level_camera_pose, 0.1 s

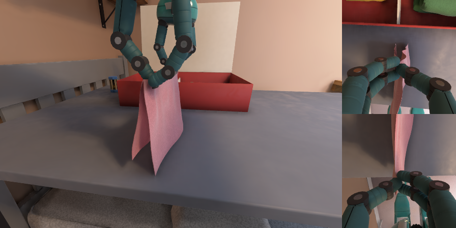R -24 27 201, -6 100 0, 99 6 -16, 0, tips 0 -4 142, 12 5 144, -12 5 144. L 7 27 394, -6 100 3, 99 6 -15, 0, tips 0 4 142, 12 -7 145, -12 -5 144. Base. Head 8 22. Camera 965, 0 37 93, 100 0 0
R494507300494600500599506484000t500500500i500500500m500500500 L502507349494600503599506485000t500500500i500500500m500500500 B500500500 E500500

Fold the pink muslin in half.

R494505300493600500599507484000t500515492i500487494m500489494 L502505349494600503599507485000t500485491i500512494m500512494
